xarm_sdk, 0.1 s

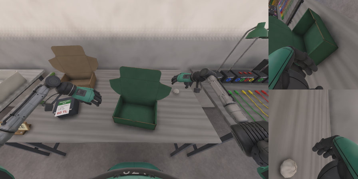R 637 -351 875, 35 -21 -91, 51 86 0, 86, tips 15 -3 124, 21 98 125, 4 97 125, -12 97 121, -28 98 106. L 431 239 917, 25 -5 -97, 11 99 -2, 31, tips 15 -24 124, 21 -70 125, 4 -70 125, -13 -70 121, -28 -73 110. Base. Head 0 43. Camera 107 0 1377, 69 0 -72, 0 -100 0
right.set_servo_cartesian([636.8, -350.6, 874.8, -179.7, 24.2, 149.6])
right.set_gripper_position(760)
right.move_thumb(15.1, -3.4, 123.9)
right.move_index(20.9, 97.5, 125.4)
right.move_middle(4.1, 97.3, 125.3)
right.move_ring(-12.1, 97.4, 121.3)
right.move_little(-27.9, 97.9, 105.8)
left.set_servo_cartesian([430.6, 239.1, 917.3, -178.8, 14.9, 173.8])
left.set_gripper_position(275)
left.move_thumb(14.8, -24.0, 124.1)
left.move_index(20.7, -70.1, 125.3)
left.move_middle(4.2, -70.1, 124.9)
left.move_ring(-12.6, -70.5, 121.4)
left.move_little(-27.8, -72.6, 109.6)
base.move(0.0, 0.0, 0.0)
head.move(0.0, 43.0)

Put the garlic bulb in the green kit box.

right.set_servo_cartesian([636.5, -350.7, 875.1, -179.7, 24.2, 149.6])
right.set_gripper_position(765)
right.move_middle(4.1, 97.0, 125.3)
right.move_ring(-12.1, 97.2, 121.4)
right.move_little(-28.0, 98.0, 105.8)
left.set_servo_cartesian([430.3, 239.2, 917.5, -178.8, 14.9, 173.8])
left.move_thumb(14.9, -24.1, 124.1)
left.move_index(20.7, -69.5, 124.6)
left.move_middle(4.3, -69.3, 124.9)
left.move_little(-27.7, -72.8, 109.7)
